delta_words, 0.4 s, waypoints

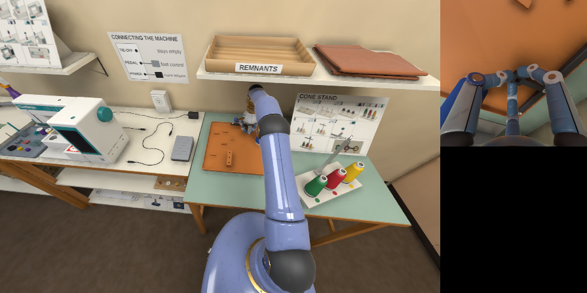R 165 639 651, -1 100 -1, 11 1 99, 13, tips 0 -9 142, 16 6 145, -16 6 145. Base. Camera 1469, 0 77 64, 100 0 0

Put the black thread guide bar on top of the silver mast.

R up 5 near 2 close 13t500501500i475497487m525498487 B500500500
